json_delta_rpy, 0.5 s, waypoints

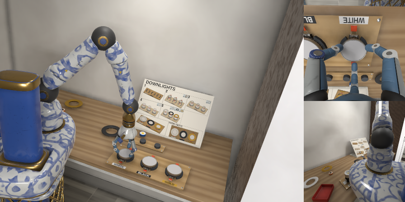R 120 -364 46, 0 0 -100, 71 70 0, 63, tips 0 -40 147, 34 19 146, -34 20 146. Base. Camera -986 -443 899, 89 -1 -45, 5 -99 13

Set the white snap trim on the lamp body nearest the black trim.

{"arm": {"position": {"x": 12.6, "y": 10.1, "z": 73.0}, "grip": 0.48, "thumb": {"thumb_x": 0.0, "thumb_y": -2.7, "thumb_z": 0.0}, "index": {"index_x": 3.1, "index_y": 2.1, "index_z": 0.0}, "middle": {"middle_x": -3.0, "middle_y": 1.0, "middle_z": 0.0}}, "base": {"forward": -0.1, "left": 0.1, "turn_left": 0.0}}
